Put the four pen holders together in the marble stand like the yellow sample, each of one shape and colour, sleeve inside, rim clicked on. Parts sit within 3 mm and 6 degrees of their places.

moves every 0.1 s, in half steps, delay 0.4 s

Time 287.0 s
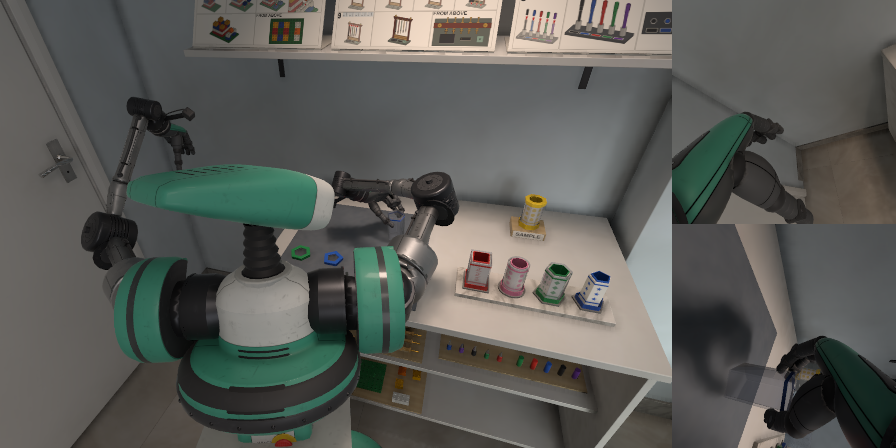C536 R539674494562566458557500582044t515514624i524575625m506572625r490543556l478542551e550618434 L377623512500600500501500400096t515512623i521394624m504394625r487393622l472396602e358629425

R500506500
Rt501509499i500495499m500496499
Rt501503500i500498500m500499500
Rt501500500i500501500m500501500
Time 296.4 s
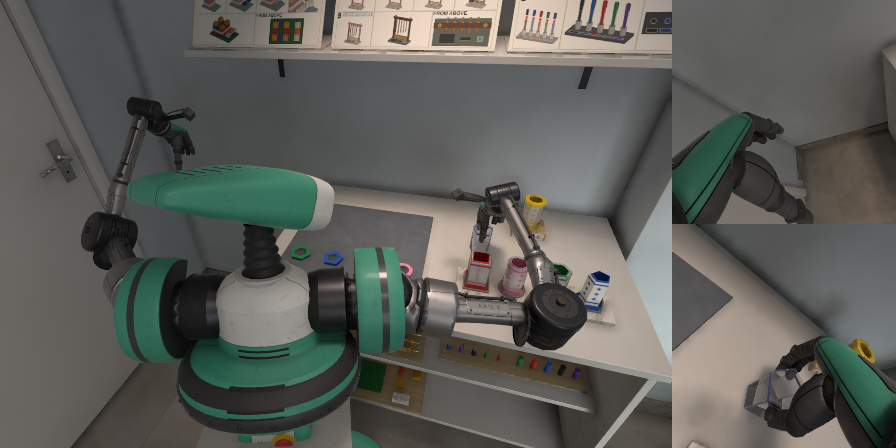C536 R600672467500600500532500595042t516516624i524573626m506575626r490543556l478542551e588638362 L377623512500600500501500400096t515512623i521394624m504394625r487393622l472396602e358629425

R550470473t501513498i499494499m500494498
R544468472t501515498i498493499m500493498
R541464472
R540462473
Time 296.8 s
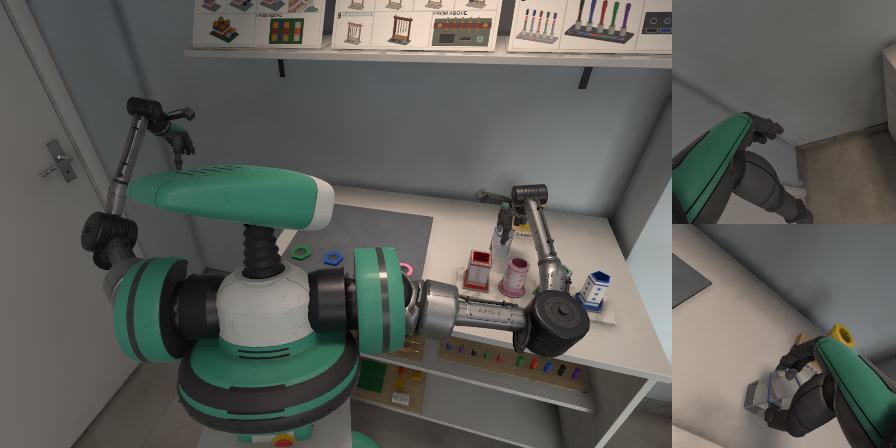C536 R613669461500600500532500595043t515516624i524573626m506575626r490543556l478542551e588639359 L377623511500600500501500400096t515512623i521394624m504394625r487393622l472396602e358629425

R538462474t501514498
R535460474
R535458474
R537458472
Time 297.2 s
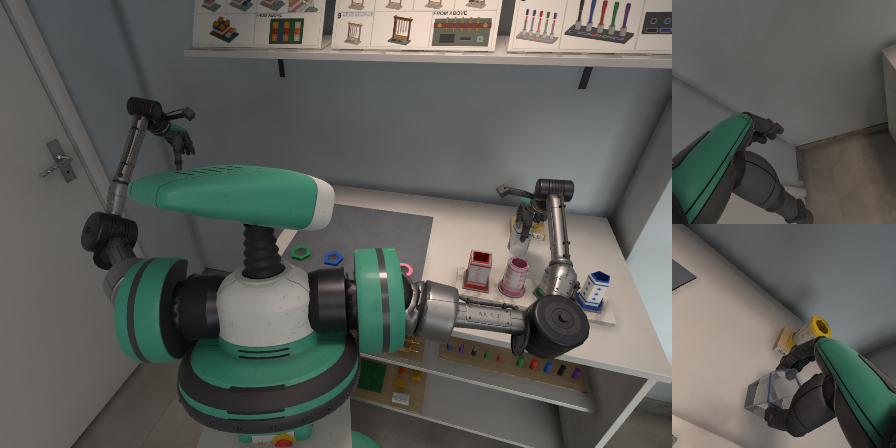C536 R622662455500600500532500595042t515516625i524573626m506575625r490543556l478542551e588640358 L377623511500600500501500400096t515512623i521394624m504394625r487393622l472396602e358629425

R537460472t500513498m501494498
R537462470
R538466467
R536472461t501513498
